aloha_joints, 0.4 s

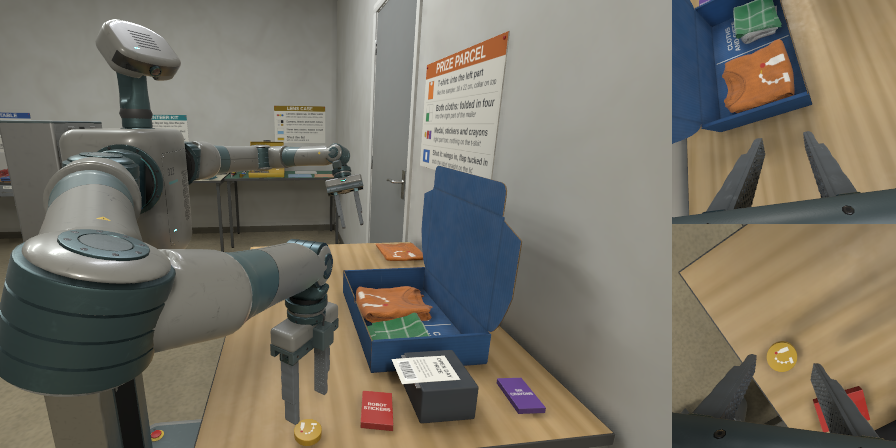R joints 84 72 -103 133 -104 78 -76, 411 -356 832, 0 0 -100, 64 77 0, 73. L joints 82 66 -79 102 -75 71 -64, 606 323 971, 14 -47 -87, -97 9 -21, 52. Torso joints 679. Base. Camera 386 -908 1302, 13 96 -26, 99 -13 1
[1.437, 1.143, -1.376, 1.786, -1.301, 1.245, -1.113, 0.41, 1.474, 1.249, -1.804, 2.330, -1.822, 1.355, -1.331, 0.57, 0.679, 0.000, 0.000, 0.000]

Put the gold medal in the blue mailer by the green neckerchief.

[1.437, 1.143, -1.376, 1.785, -1.301, 1.245, -1.113, 0.41, 1.425, 1.236, -1.822, 2.305, -1.874, 1.315, -1.333, 0.57, 0.679, 0.000, 0.000, 0.000]
